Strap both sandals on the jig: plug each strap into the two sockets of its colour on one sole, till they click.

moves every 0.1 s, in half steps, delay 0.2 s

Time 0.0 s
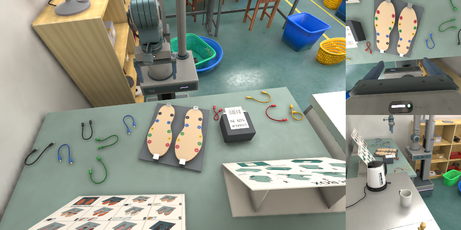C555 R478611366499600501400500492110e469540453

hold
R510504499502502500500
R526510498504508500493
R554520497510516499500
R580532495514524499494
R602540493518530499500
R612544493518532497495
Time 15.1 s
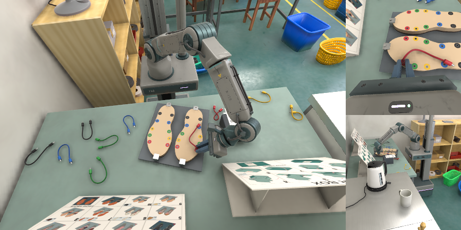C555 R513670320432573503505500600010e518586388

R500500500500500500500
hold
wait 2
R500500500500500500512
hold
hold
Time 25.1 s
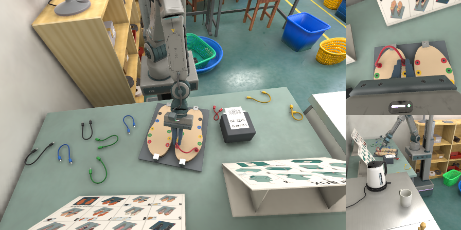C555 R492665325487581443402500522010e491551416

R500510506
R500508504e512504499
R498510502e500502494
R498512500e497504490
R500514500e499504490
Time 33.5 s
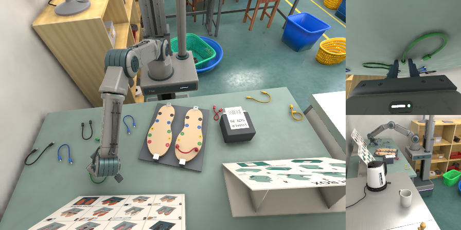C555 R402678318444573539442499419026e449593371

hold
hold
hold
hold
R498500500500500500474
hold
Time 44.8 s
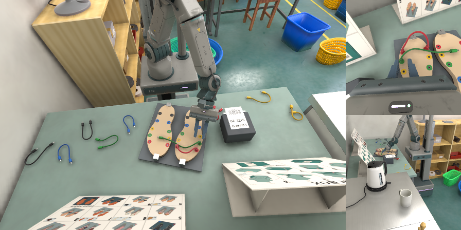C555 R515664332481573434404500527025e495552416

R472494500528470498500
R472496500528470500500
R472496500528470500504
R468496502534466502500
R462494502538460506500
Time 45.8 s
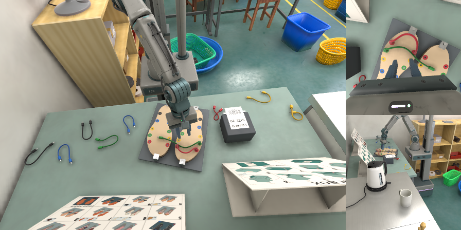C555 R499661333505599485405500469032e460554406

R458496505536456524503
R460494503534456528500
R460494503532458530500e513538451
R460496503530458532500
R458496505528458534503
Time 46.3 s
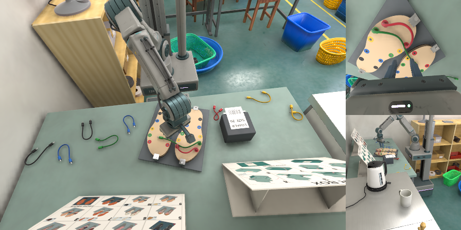C555 R489659334487598516424500435035e457563393

R462500504524458536500
R468508504523458539500
R476518504519458539500
R482526503516460537500
R486526503510468529500
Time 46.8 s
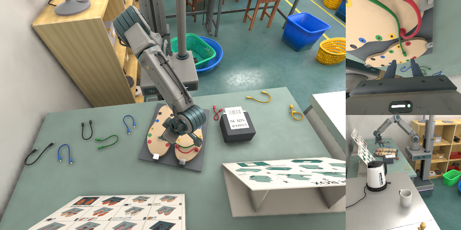C555 R479659334451583526452500412038e464570385

R492520503505478522500
R496510502503488512500
hold
hold
hold
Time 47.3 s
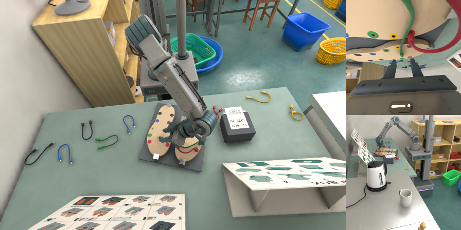C555 R476664335428567518475500403038e471575380

hold
R498502500500500500497
R496504502
R496508502502502502500
R496510502
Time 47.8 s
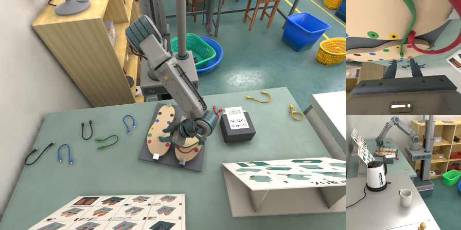C555 R476664335428567518475500403035e471575380

R496512502500500504491
R494510504
R494510504500500502500
R494510502502500502500
R494512502502500504500
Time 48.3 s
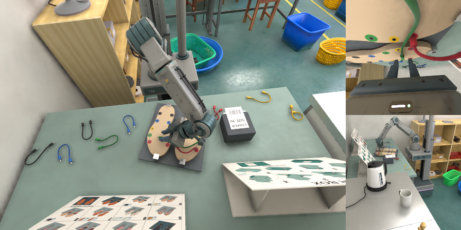C555 R475666336427565519475500403026e472576379

R496510504
R496510504
R496508502
R496510500
R496510500e493508492
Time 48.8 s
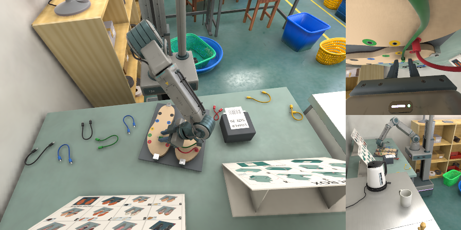C555 R474669337425564519475500403026e472577378

R496510500
R496510500
R500500500
R502500500500500500500
hold
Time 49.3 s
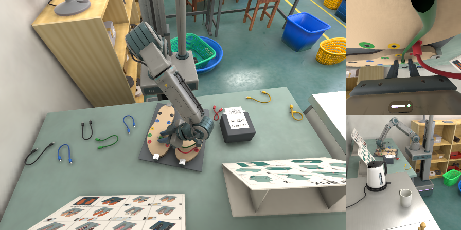C555 R473670337425563519475500403026e471579377

hold
hold
hold
R500500500500500500474
hold
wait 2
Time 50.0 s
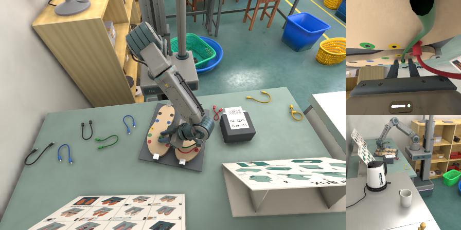C555 R473670337425563519475500403024e471579377

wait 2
R504492500
R508480499500502498500
R516464499497506492500
R520454499495510482500
R520448501490516471500
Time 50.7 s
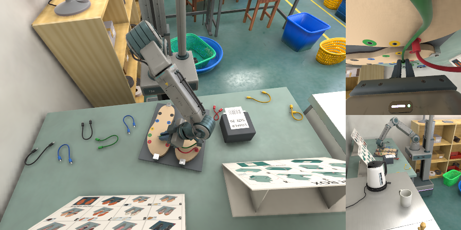C555 R474668336426564520474500403010e472578378

R518446503485522461500
R516444503481526453500
R516444503479528451500
R516446505477528453500
R516448505475526456500
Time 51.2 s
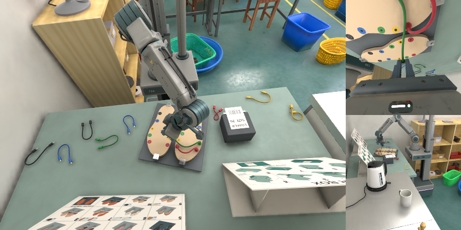C555 R479655337452585522458499409010e464567388

R522456507473526456500
R529464508471528456500
R539482510467528458500e481460579
R543496511465528460500
R541516511465526462500
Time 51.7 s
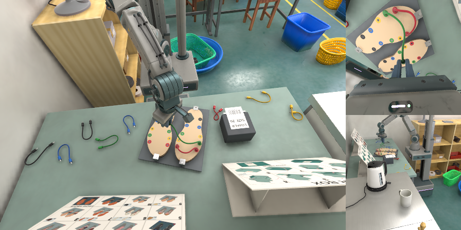C555 R485644338492600506437500422010e455554407

R535528508464526464500
R526542504462526464500
R520548505458528467500
R516552503458528471500
R518550503458526475500
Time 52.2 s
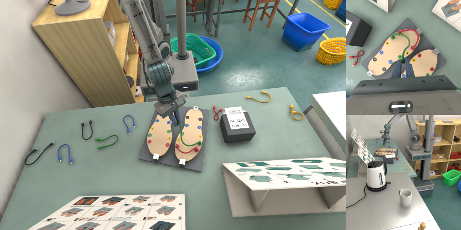C555 R494650341521594473421500439010e455547424

R516548503467520478500
R510544503475514484500
R504532500485508491500
R502522500
hold
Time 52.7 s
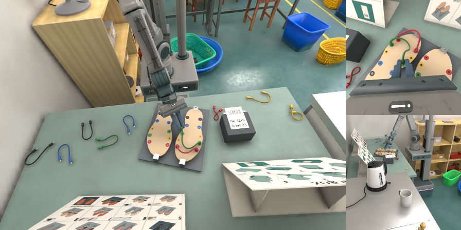C555 R497662342530577443411501454010e454547423

R500504500
hold
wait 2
R500502500
R502506500
R502510500
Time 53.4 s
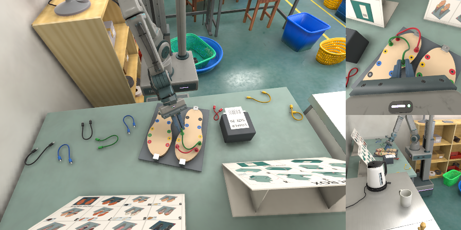C555 R497664342530576442411500455010e454548420

R502512500
R502512500
R502512500
R502510500
R500512500
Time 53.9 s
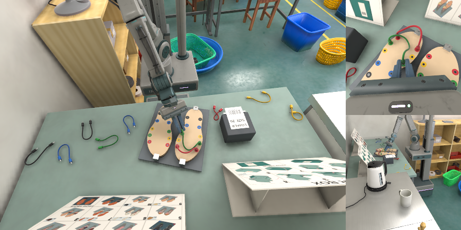C555 R498667342530576442411500454010e454549417

R500512500
R500512500
R500512500
R500518500502500502500
R500522500
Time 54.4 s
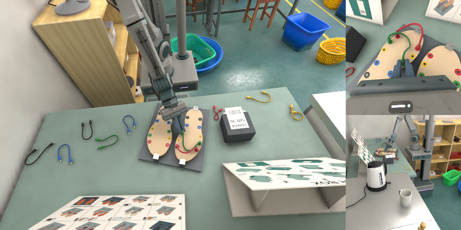C555 R498669342530575441411500455010e454550415

R500528500
R500518498
R500522498
R500526498
R500532498
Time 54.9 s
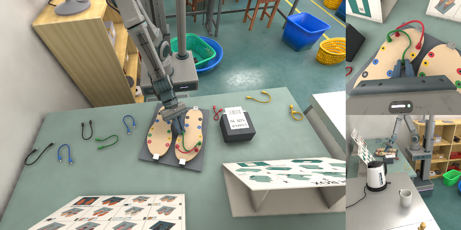C555 R498671342530575441411499454010e454551413

R500536498
R500502496502500500500
R500504498506500502500
hold
hold
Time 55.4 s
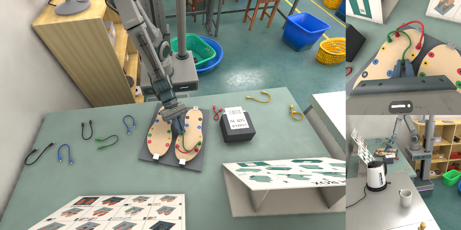C555 R498671342530574441411500454010e453551412

hold
hold
R500500500500500500500
hold
hold
hold
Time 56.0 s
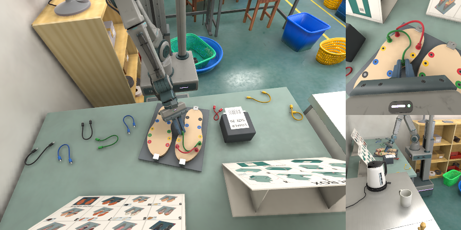C555 R498671342530575441411500454010e454551413

R500500500500500500512
hold
hold
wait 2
R498496502502500500500
R496488506504502500503
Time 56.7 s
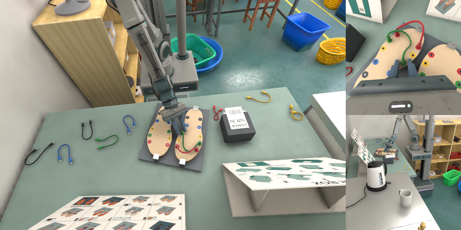C555 R498671342530575441411500454022e454551413

R501470512506504502500
R511454519510508505511
R517458517510508507500
R519472511510508505500
R516484503508506503500
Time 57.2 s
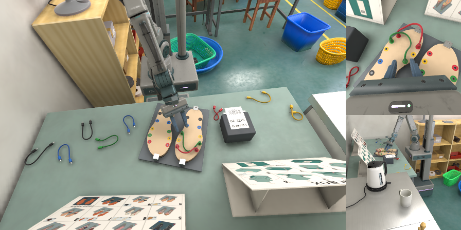C555 R499664344526579444409500458036e458547421

R516486503508506503500
R518484505508506503500
R518484505508506501500
R516484505508506501500
R516484505508506503500
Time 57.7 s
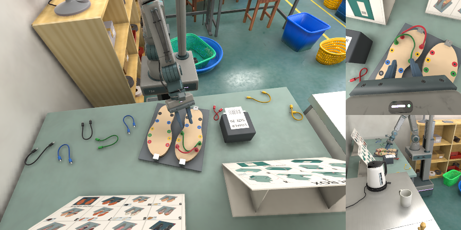C555 R503660346520584449407500463036e470544429

R518484505508506503500
R526484506512508503507
R549476509522516507500
R573468513533524510500
R595472518539530512500
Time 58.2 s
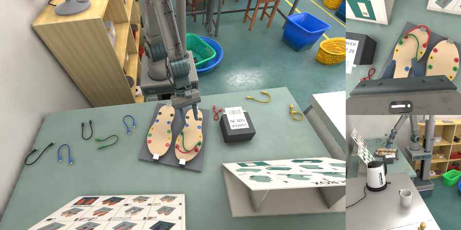C555 R508656347515588456405501469043e478543433

R608484523545534509500
R620496526548536505500
R624500526552536503500
R624500526552534499500
R624500526552534497500
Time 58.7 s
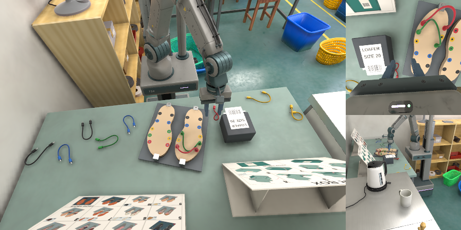C555 R534651352500599488400500497043e493548426

R622500526550536493500
R622500524549536489500
R622500524549536485500
R622500524547536483500
R622500524543534481500
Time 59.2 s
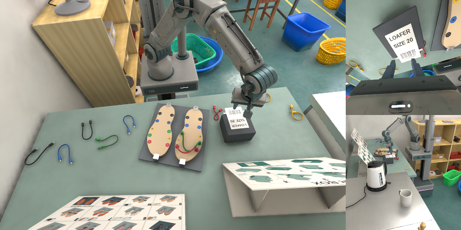C555 R565651358507595530404499527043e510563409

R622498522537530482500
R624498522527522484500
R628498524517514489500
R628506526508508493500
R622520524
